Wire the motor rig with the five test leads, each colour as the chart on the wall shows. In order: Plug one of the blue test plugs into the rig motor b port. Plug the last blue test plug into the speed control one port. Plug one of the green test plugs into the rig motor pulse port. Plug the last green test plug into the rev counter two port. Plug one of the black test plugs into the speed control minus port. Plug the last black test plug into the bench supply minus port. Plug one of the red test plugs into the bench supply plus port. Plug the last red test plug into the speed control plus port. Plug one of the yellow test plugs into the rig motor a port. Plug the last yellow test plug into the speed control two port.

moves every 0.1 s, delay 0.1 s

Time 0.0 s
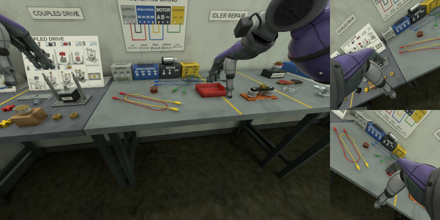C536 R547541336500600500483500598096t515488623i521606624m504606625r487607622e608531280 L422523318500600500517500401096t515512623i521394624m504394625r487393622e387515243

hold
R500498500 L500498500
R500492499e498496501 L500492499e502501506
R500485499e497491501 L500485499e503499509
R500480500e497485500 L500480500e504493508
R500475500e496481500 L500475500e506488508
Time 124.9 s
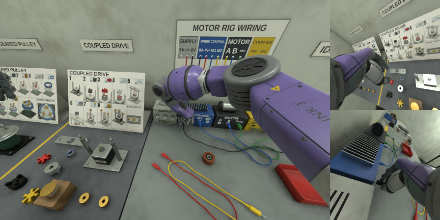C536 R526599352500600506594502467006t513535625i525555626m506556625r490542556e550526307 L410532303500600500543500410023t515472625i524434625m506434625r490459566e380518226

R500501504
R500500504
hold
hold
R501500502
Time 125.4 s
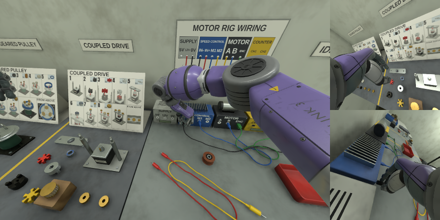C536 R526599354500600506595502468006t513535625i525555626m506556625r490542556e549527307 L410532303500600500543500410023t515472625i524434625m506434625r490459566e380518226

hold
hold
R500499499
R499499496
R499500496496503500500
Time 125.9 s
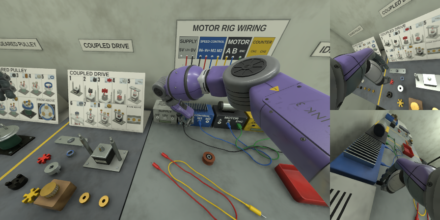C536 R526599353500600506595502468006t513535625i525555626m506556625r490542556e549527307 L410532303500600500543500410023t515472625i524434625m506434625r490459566e380518226

R500501499493506501500
R500502502494505501500
R500501503
R500500504
R501499504
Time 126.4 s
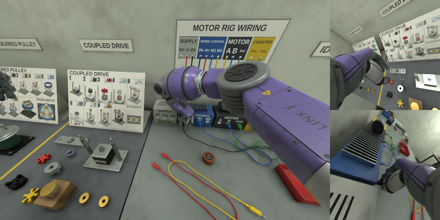C536 R526599353500600499593500462006t513535625i525555626m506556625r490542556e546530307 L410532303500600500543500410023t515472625i524434625m506434625r490459566e380518226

hold
hold
hold
hold
R500500495
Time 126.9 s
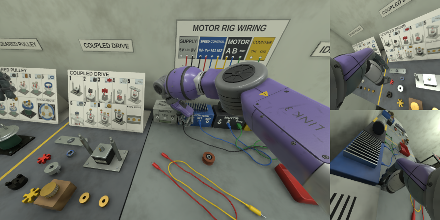C536 R526599353500600499593500462006t513535625i525555626m506556625r490542556e545530307 L410532303500600500543500410023t515472625i524434625m506434625r490459566e380518226

R499500489
R499500491
hold
hold
hold
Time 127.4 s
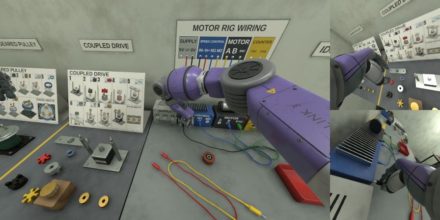C536 R526599350500600499593500462006t513535625i525555626m506556625r490542556e548528307 L410532303500600500543500410023t515472625i524434625m506434625r490459566e380518226

R498497486500497500500
R496493472500493500500e518481498
R495488466501490500500e519477497
R495486466500487500500e517478496
R496487471500487500500 Le500501501
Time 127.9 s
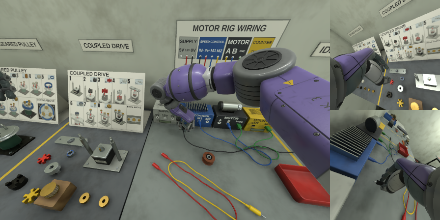C536 R524597341500600500596500471006t513535625i525555626m506556625r490542556e554522307 L410533303500600500543500410023t515472625i524434625m506434625r490459566e380518226

R497489480500489500500
R499494489499494500500
R499496497
R500500499499500500500
hold
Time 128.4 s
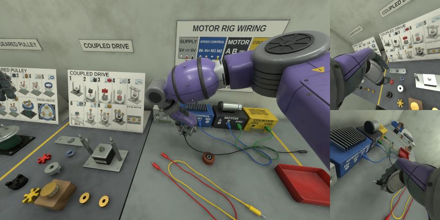C536 R523592332500600500599500486006t513535625i525555626m506556625r490542556e559517305 L410533303500600500543500410023t515472625i524434625m506434625r490459566e380518226

hold
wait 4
R501506510501505500500
R503511520502510500500
R504514526502513500500
R504513526502513500500
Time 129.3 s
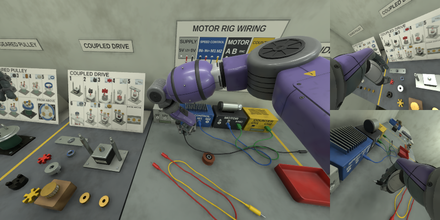C536 R524594336500600501598500479006t513535625i525555626m506556625r490542556e557519306 L410533303500600500543500410023t515472625i524434625m506434625r490459566e380518226

R504510524502509500500
R503507522501504500500
R502504519
R502501515
R502500512
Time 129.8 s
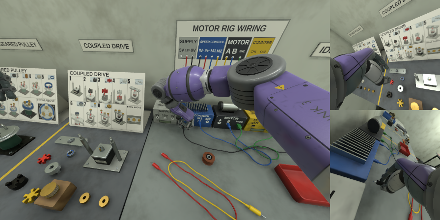C536 R525599348500600502594501465006t513535625i525555626m506556625r490542556e550527307 L410533303500600500543500410023t515472625i524434625m506434625r490459566e380518226

R501500509
R501500506
R501500505
R500500505
R500500504
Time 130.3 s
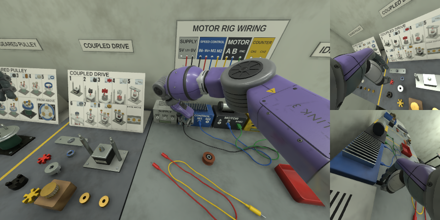C536 R526599353500600503594501466006t513535625i525555626m506556625r490542556e548528307 L410533303500600500543500410023t515472625i524434625m506434625r490459566e380518226

hold
hold
R500499502501500500500
hold
hold
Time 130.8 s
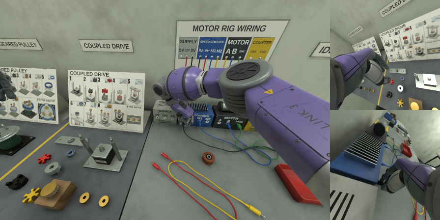C536 R526599354500600502594501466005t512535625i525555626m506556625r490542556e547529307 L410533303500600500543500410023t515472625i524434625m506434625r490459566e380518226

hold
R500500499
R499500496501500500500
R499499496502498500500
R500499498503497499500
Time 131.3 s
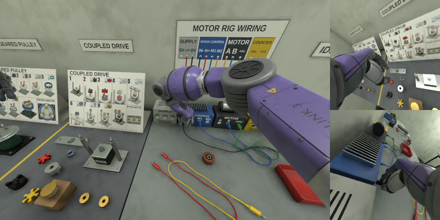C536 R526599353500600504594501466006t513535625i525555626m506556625r490542556e548528307 L410533303500600500543500410023t515472625i524434625m506434625r490459566e380518226

R501499501503498499500
R500500503
R500500504
R500500504
hold
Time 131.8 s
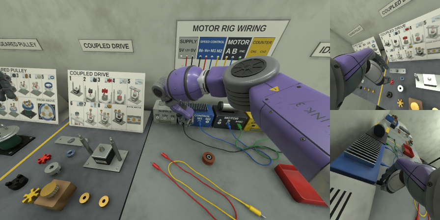C536 R526599354501600507595501469005t512535625i525555626m506556625r490542556e549527307 L410533303500600500543500410023t515472625i524434625m506434625r490459566e380518226

hold
hold
R500500499
R500499496499501500500
R499500496496503501500
R499501499493506502500
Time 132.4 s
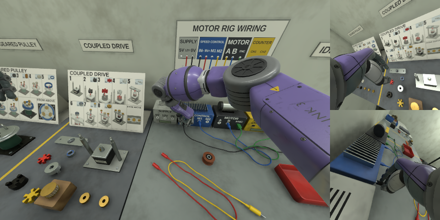C536 R526599353501600506595501468006t513535625i525555626m506556625r490542556e549527307 L410533303500600500543500410023t515472625i524434625m506434625r490459566e380518226

R500501502495505501500
R501501504498502500500
R500500504
R501500503
R501500503
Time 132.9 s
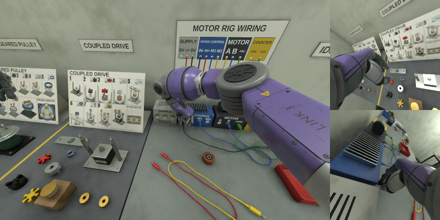C536 R526599353500600499593500463006t513535625i525555626m506556625r490542556e546530307 L410533303500600500543500410023t515472625i524434625m506434625r490459566e380518226

hold
hold
R500500498
R499499495501499500500
R499499496503497499500
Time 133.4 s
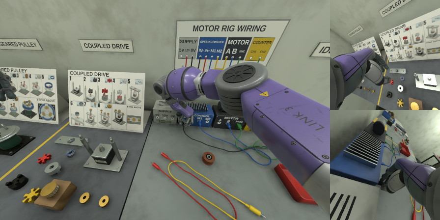C536 R526600353500600500593500463006t513535625i525555626m506556625r490542556e546530307 L410533303500600500543500410023t515472625i524434625m506434625r490459566e380518226

R500499498506495499500e507489500
R500499499507494499500
R500499499506495499500
R501499501504497499500
R501499503
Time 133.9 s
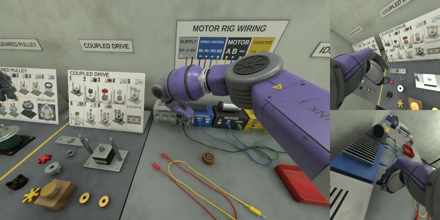C536 R526599353501600509596501471006t513535625i525555626m506556625r490542556e550525307 L410533303500600500543500410023t515472625i524434625m506434625r490459566e380518226

R500500504
R500501504
R500500503
hold
hold
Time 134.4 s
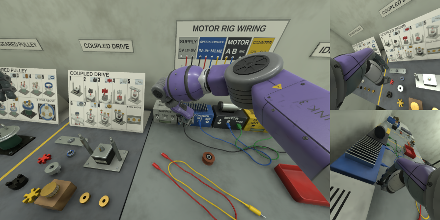C536 R526599354502599510596501471005t512535625i525555626m506556625r490542556e549525307 L410533303500600500543500410023t515472625i524434625m506434625r490459566e380518226

hold
R499499495
R499499490
R499500491
hold
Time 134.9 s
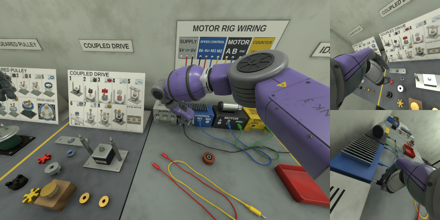C536 R526599351502599511596501472005t513535625i525555626m506556625r490542556e551524307 L410533303500600500543500410023t515472625i524434625m506434625r490459566e380518226

hold
hold
R498497487498498500500
R496494472497496501500
R495490465496494501500
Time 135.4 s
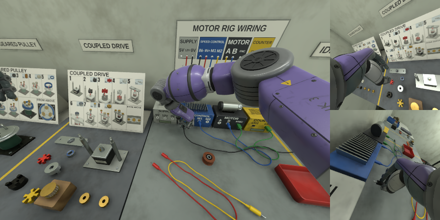C536 R525598347501600509596501474006t513535625i525555626m506556625r490542556e552523307 L410533303500600500543500410023t515472625i524434625m506434625r490459566e380518226

R495487466494492500500
R495487472494492500500
R497490480495493500500
R499494490
R500498497498499500500
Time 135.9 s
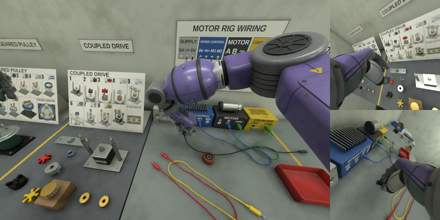C536 R523592332500600501599500486005t513535625i525555626m506556625r490542556e558517305 L410533303500600500543500410023t515472625i524434625m506434625r490459566e380518226

hold
hold
hold
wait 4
R498510500
R497520500e493507502
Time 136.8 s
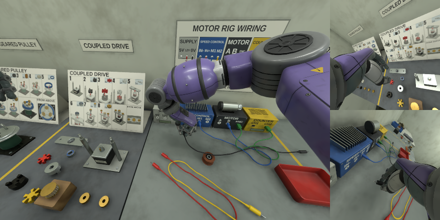C536 R523592332500600500599500487005t513535625i525555626m506556625r490542556e559517305 L410533303500600500543500410023t515472625i524434625m506434625r490459566e380518226

R497527500e491512504
R498529500
R500527500
R500519500
R500511500
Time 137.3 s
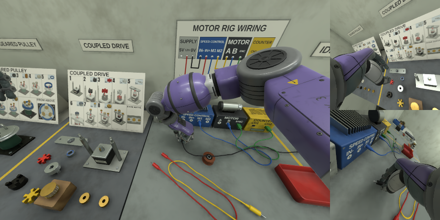C536 R522605332500600499599500486005t513535625i525555626m506556625r490542556e555524307 L410533303500600500543500410023t515472625i524434625m506434625r490459566e380518226

hold
hold
Rt503515496r499501500
Rt503510497i498496498m500498498r500500502
Rt502500499i499505499m500505500r500498506
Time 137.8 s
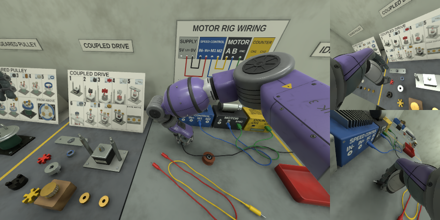C536 R522608332500600500599500487006t513535625i525555626m506556625r490543556e554525307 L410533303500600500543500410023t515472625i524434625m506434625r490459566e380518226

Rt502493499i501512500m500510500r500499507
Rt502492500i500511500m500509501r500499506
Rt501493500i500507499m500506500r500499505
Rt500497500i499502499m500502500
Ri499500500
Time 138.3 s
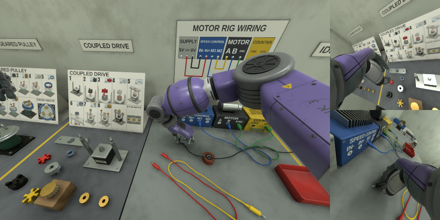C536 R522608332500600500599500487023t515528624i524567626m506566625r490541564e554525307 L410533303500600500543500410023t515472625i524434625m506434625r490459566e380518226

hold
Ri500499500
hold
R500497500
R500493500
R500486499
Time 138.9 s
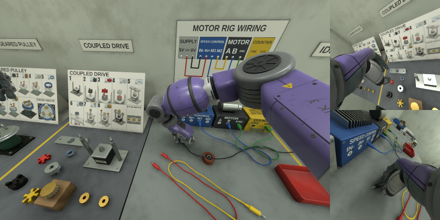C536 R522607332500600500599500487024t515527624i524566625m506567625r490540566e555525307 L410533303500600500543500410023t515472625i524434625m506434625r490459566e380518226

R500479499
R500476498
R500476498
R499478498
R499480499
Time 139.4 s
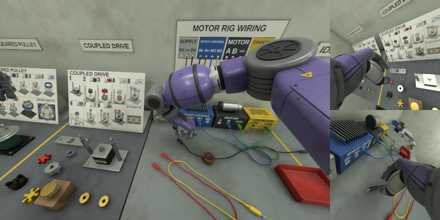C536 R522596331500600500599500487024t515527624i524566625m506567625r490540566e557519306 L410533303500600500543500410023t515472625i524434625m506434625r490459566e380518226

R500487499
R500494500
R500498500
R500499500
R500499500
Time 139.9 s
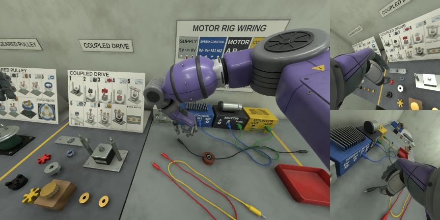C536 R522591330500600500599500487024t515527624i524566625m506567625r490540566e558516305 L410533303500600500543500410023t515472625i524434625m506434625r490459566e380518226

hold
hold
hold
R501498500500492500500
R501495500500485500500
R502494499500482500500
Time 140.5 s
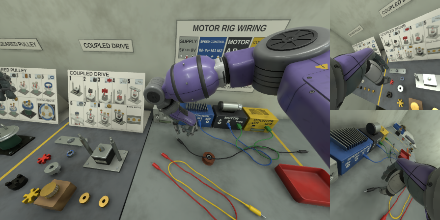C536 R522590330500600500600500495024t515527624i524566625m506567625r490540566e558515305 L410533303500600500543500410023t515472625i524434625m506434625r490459566e380518226

R502495499500482500500e507489496
R502496499500481500500
R501497499500482500500
R502499500500482500500
R502501500500482500500
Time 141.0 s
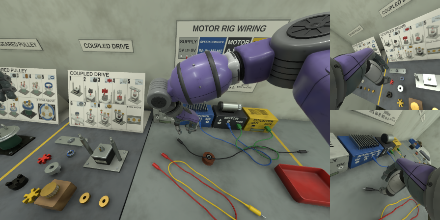C536 R523588330500600500596500529024t515527624i524566625m506567625r490540566e563511303 L410533303500600500543500410023t515472625i524434625m506434625r490459566e380518226

R501505499500486500500
R500509499500490500500
R500508500500494500500
R501504500
R501501500
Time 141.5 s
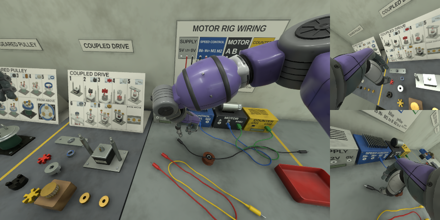C536 R523591330500600500588500548024t515527624i524566625m506567625r490540566e566511302 L410533303500600500543500410023t515472625i524434625m506434625r490459566e380518226

R500501500500500500500
hold
hold
hold
R498512502500495500500
R496525504500490500500
